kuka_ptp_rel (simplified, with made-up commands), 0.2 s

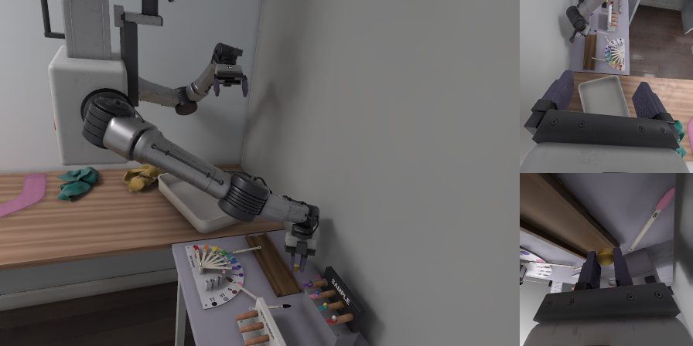R joints 71 38 -102 64 74 -78 -33, 577 -388 866, -13 -31 -94, 91 -41 1, 23. L joints 63 30 -30 114 -78 89 -19, 453 83 1306, -4 -80 -60, -100 8 -4, 94. Torso joints 435. Base. Camera 49 -1103 1614, 39 81 -45, 92 -36 14

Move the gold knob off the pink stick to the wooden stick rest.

R: PTP_REL {A1 -2.77, A2 3.90, A3 5.53, A4 4.04, A5 4.07, A6 1.62, A7 19.09}
R: GRIP(0.0)
